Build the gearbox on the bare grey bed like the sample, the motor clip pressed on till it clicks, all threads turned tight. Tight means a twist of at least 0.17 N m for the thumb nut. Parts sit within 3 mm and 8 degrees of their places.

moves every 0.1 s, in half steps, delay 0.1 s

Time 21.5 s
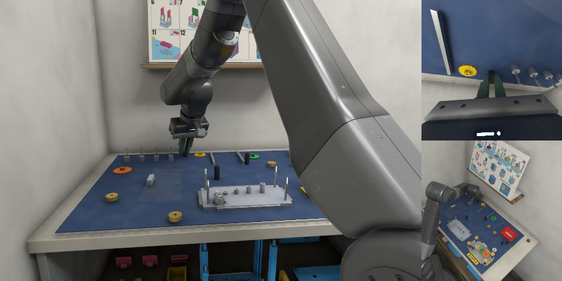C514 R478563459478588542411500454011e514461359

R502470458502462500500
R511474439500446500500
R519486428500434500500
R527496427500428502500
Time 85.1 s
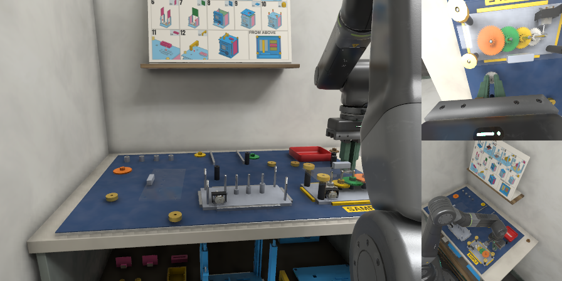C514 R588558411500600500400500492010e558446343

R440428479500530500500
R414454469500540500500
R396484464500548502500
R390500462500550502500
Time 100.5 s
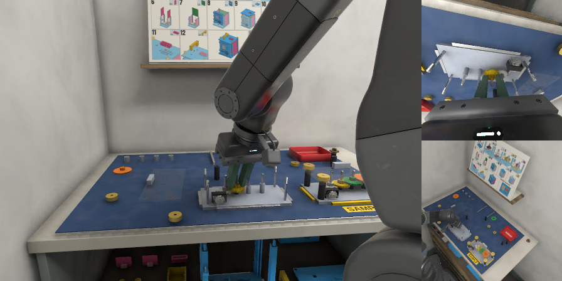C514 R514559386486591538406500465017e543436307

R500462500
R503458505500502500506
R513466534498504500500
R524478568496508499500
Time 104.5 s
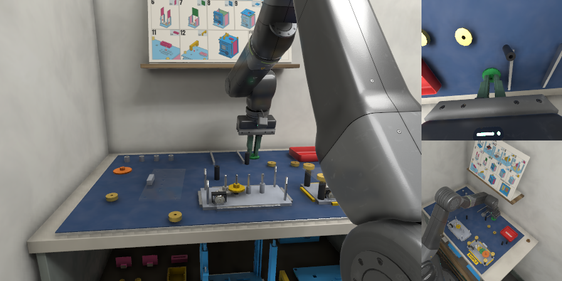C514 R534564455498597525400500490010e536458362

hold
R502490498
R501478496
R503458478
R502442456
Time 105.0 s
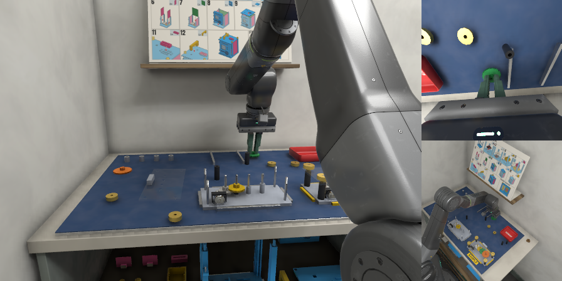C514 R534561455498597525400500490010e536457361

R499438427
R492450402
R484468388
R477484383
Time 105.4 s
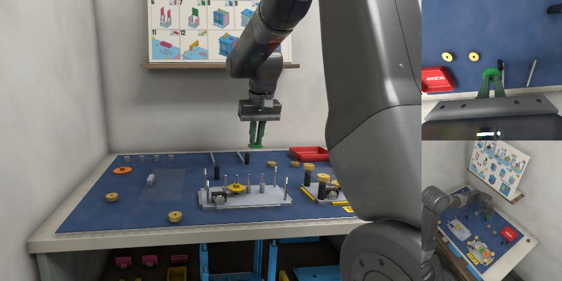C514 R533550438498597526400500490010e538447346

R475492383
R473494381
R473494381
R473496383
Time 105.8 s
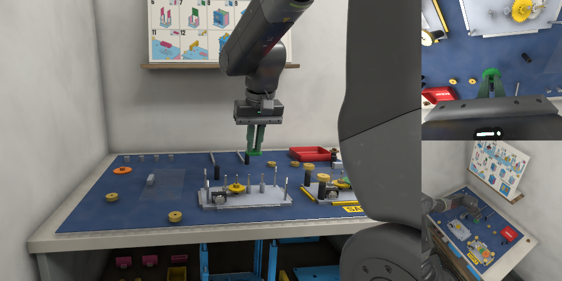C514 R527548413498597526400500490010e539439325

R476498389
R478500400
R483504427
R489508454
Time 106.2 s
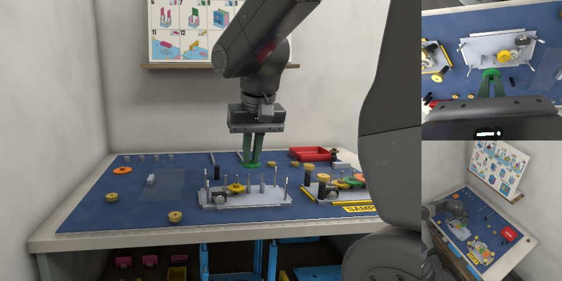C514 R522548390498596526400500490010e544436307

R495508481
hold
R500500500
hold
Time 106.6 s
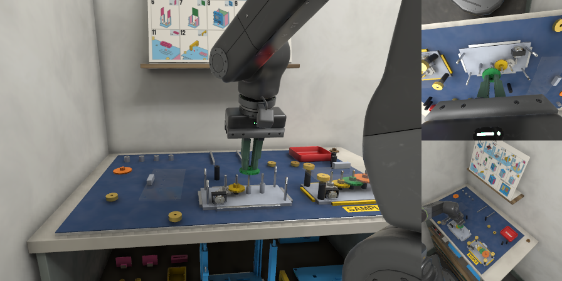C514 R521549386498597525400500490010e546435303

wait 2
R502500502
R502502502
hold
R500500500
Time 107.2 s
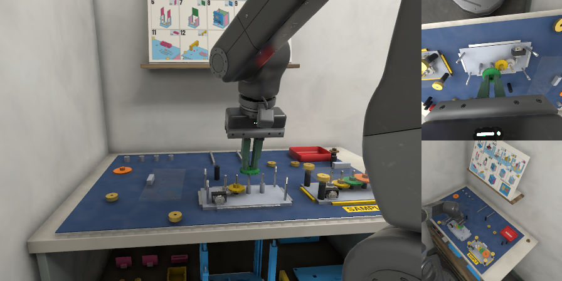C514 R521550387498597525400500490010e546435303

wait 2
R500502500
R500506500
R500512498
R500512498
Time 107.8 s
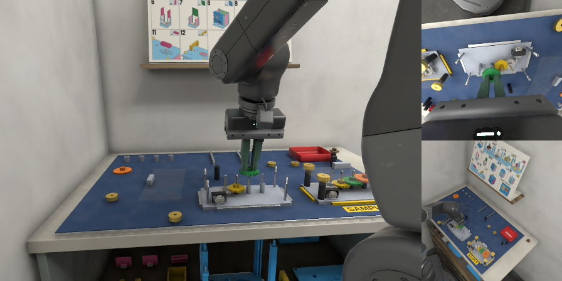C514 R521550387498597525400500490010e545435304

R502508500
R502502500
hold
hold
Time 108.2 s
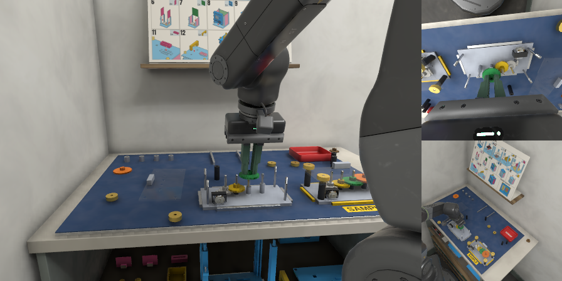C514 R521552387498597525400500490010e545435305

R500514500
R500528500
R500530500
R500522500
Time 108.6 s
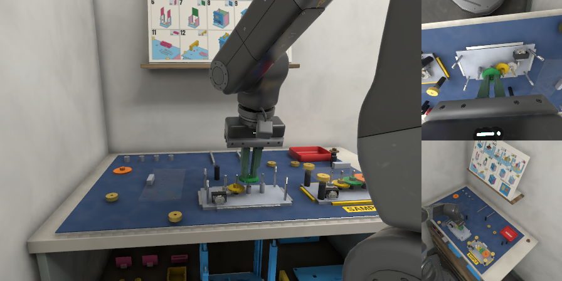C514 R521555387498597525400500490010e543436307

R502512498
hold
hold
R500500500
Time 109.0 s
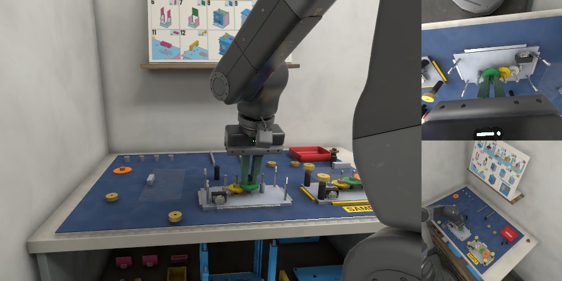C514 R521558386498597526400500490010e542436310

R500500500500502500510
R500500500500502500507
hold
hold
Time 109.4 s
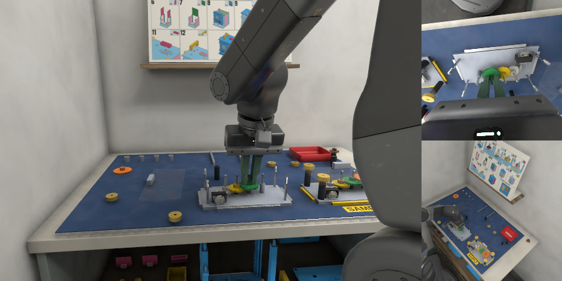C514 R521558386498597526400500491010e542436310

R500496500
R502474500
R498450502500498502500
R474448510500492502500
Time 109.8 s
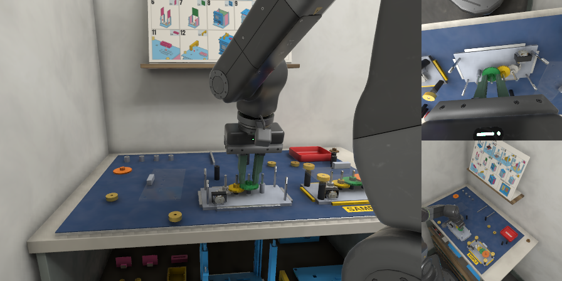C514 R521556387498597525400500491017e543436308

R446460522498484500507
R420482537496478497500
R404500545494474499500
R398510546494472499500
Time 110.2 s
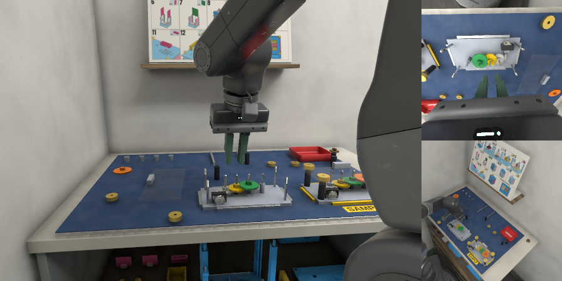C514 R511548391495597524402500481017e542436309

R398510546494472499500
R398510546494472499500
R398510546496474499500
R398508546496474499500
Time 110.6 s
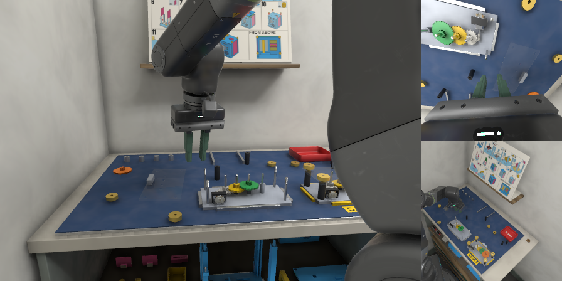C514 R488550401493598518408500461024e528440323

R398508546496472499500
R400510546496472497500
R401510544496472497500
R401508544496472497500
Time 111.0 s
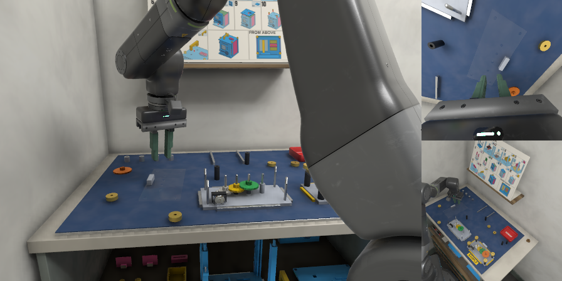C514 R466552411492599513418500443024e514448335

R402510544496472497500
R411516541496476497500
R426520536496480499500
R450524521498486500500
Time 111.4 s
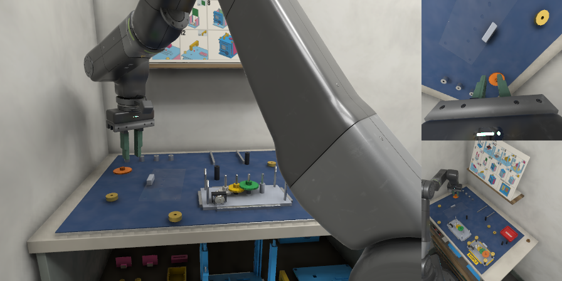C514 R445555421492599508431500428024e499461346

R474526510500492500500
R492516503
hold
hold
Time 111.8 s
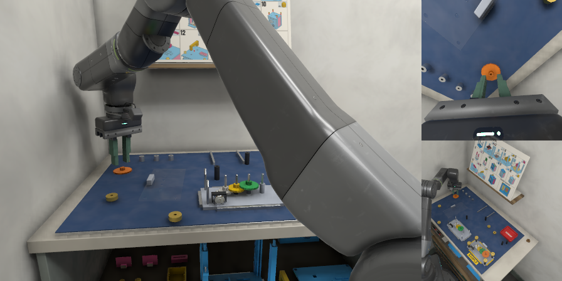C514 R438560424492600506436500423024e493468351

hold
hold
R502496498
hold
hold
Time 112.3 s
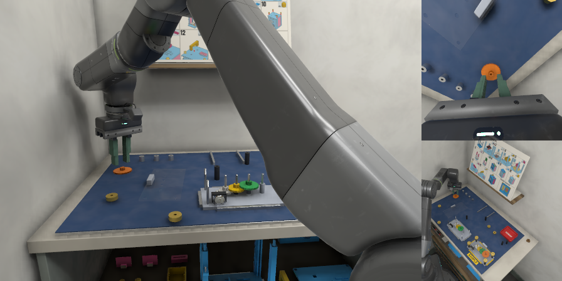C514 R438560424492600506436500423024e493468351

hold
R504508499
R504516499
R504520499
R502518498500500500476
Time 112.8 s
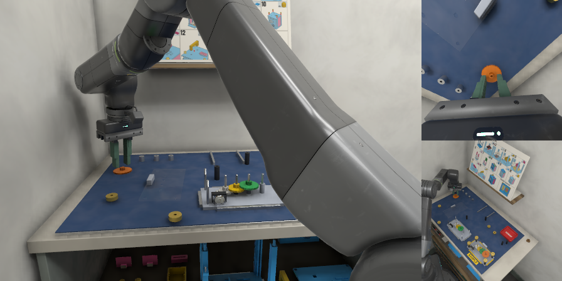C514 R438562424492599506436500423024e493468351

R502510498
hold
hold
hold
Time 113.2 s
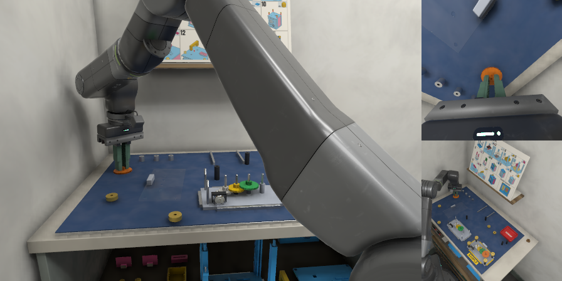C514 R438564424492600506436500423010e492469352

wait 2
R502492498
R507482497
R530472486500506500500
R560468475500514500500
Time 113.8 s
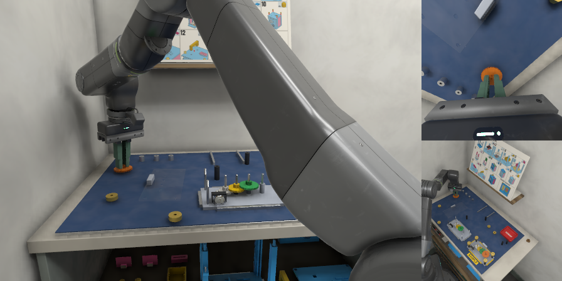C514 R439562424492600506436500423010e493468351

R588468463502522500500
R606472455500526500500
R612472452500528500500
R614474452498528500500
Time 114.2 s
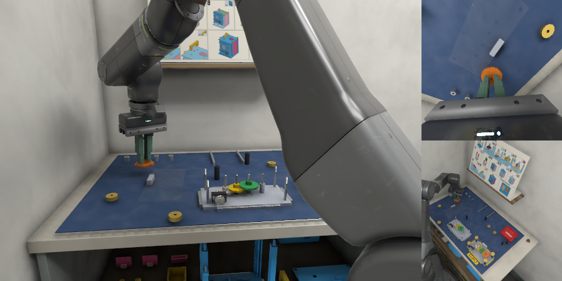C514 R459556416493599508424500435010e505456343

R614474452498528498500
R612474452500528498500
R612474452500528498500
R614476452500528500500
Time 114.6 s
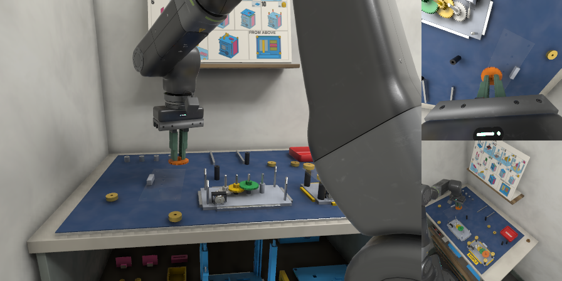C514 R483551406495599509412500453010e521445332

R614476452498528500500
R614474452498528498500
R612474452500528498500
R610478454500526498500
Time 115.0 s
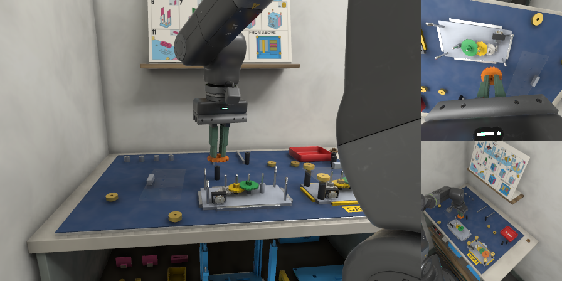C514 R507546396497599510404500472010e535438319

R601494458500524500500
R586512464498522500500
R554526478498514498500
R524532491500508498500
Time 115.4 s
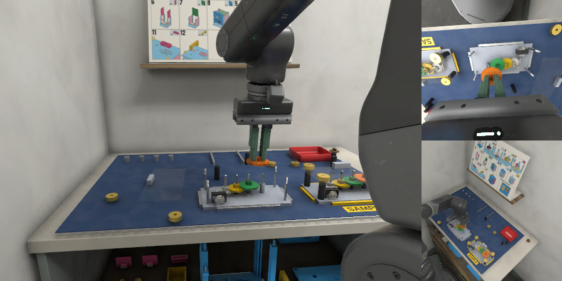C514 R527546387498599510401499489010e545436307

R506524499
R502508498
hold
hold
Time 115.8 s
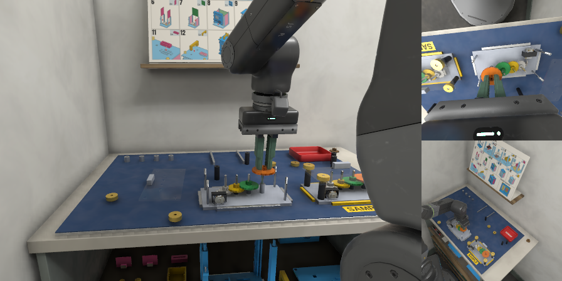C514 R529550387499599510400500491010e544436308

hold
hold
R500500502
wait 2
R500500500
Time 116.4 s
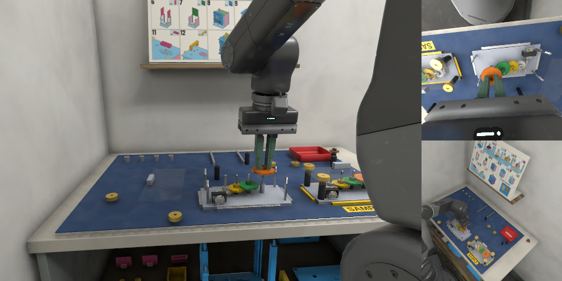C514 R529550387499599510400500491010e544436309

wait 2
R500502498
R500506498
R500512500
R500512500
R500508500
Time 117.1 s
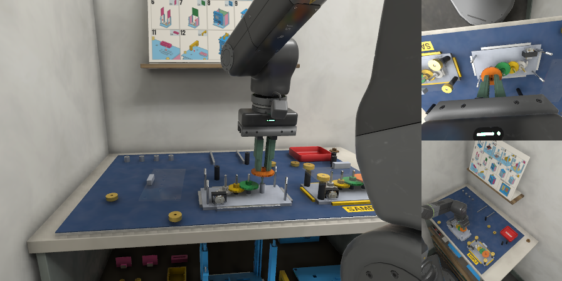C514 R529551387499599510400500491010e544436310

hold
R502500498
hold
hold
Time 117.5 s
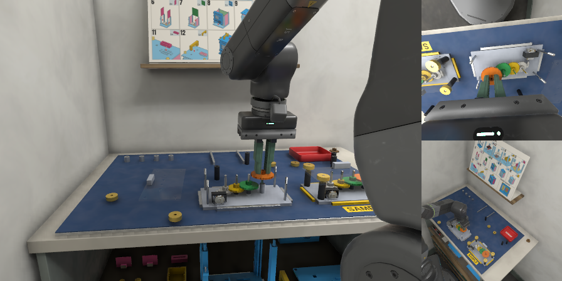C514 R529552387499599510400500491010e543436310

hold
R500510500
R500522500
R500524500
R500518500
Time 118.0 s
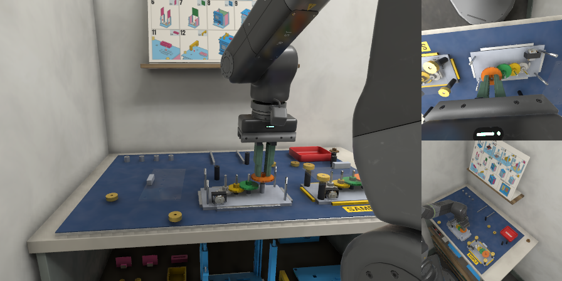C514 R529555387499599510400500491010e543436312

hold
hold
hold
R502500500500500500510
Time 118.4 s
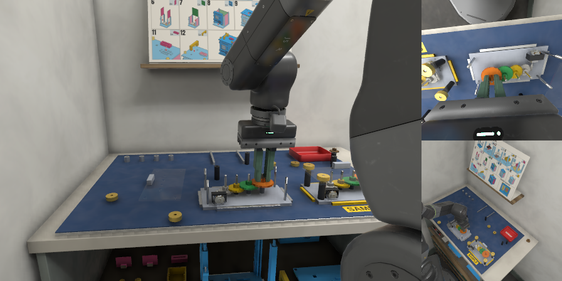C514 R529557387499599510400500491010e542437314

R502500500500500500507
hold
hold
hold
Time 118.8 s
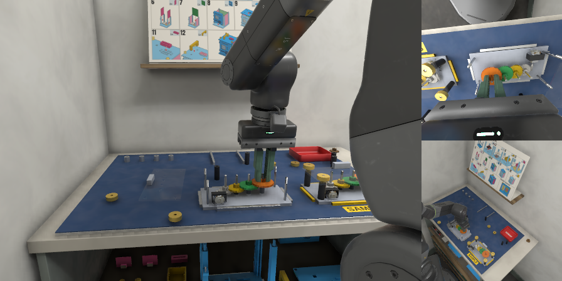C514 R529557387499600510400500491017e542437314

hold
R500488498
R500468498
R481460491498500500518
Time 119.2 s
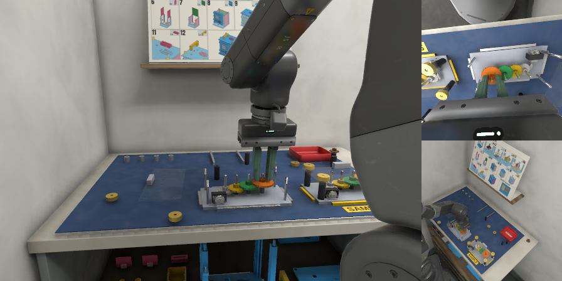C514 R529555387499599510400500491017e542436313

R447466478494500499500
R418478468490498499500
R403488461488498500500
R412498465490500501500
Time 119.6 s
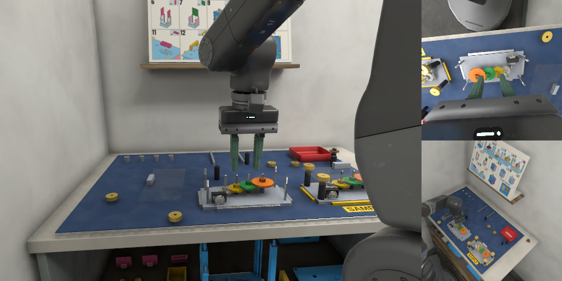C514 R516549382500600505400501490035e543436309

R439506475492500501500
R466516485
R487528494
R498536498
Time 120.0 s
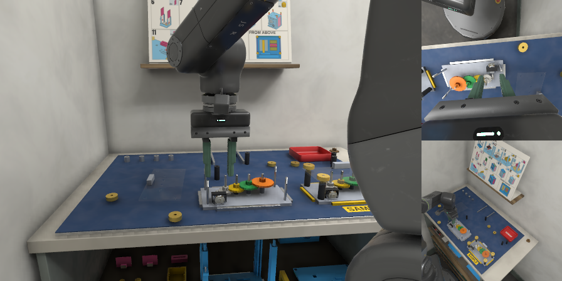C514 R504551377500600501400500490035e538436311

R502542500
R502540500
R502530500500500500500
R502518498
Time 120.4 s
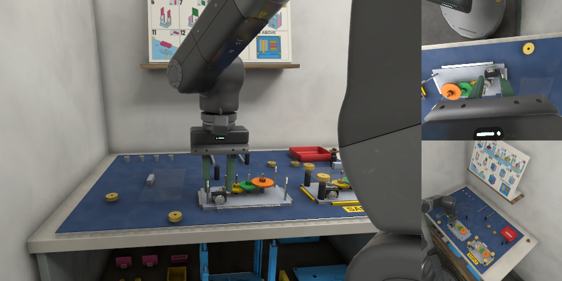C514 R504560377500600500400500490035e534438316

R502508498
hold
hold
R500498500500500500497
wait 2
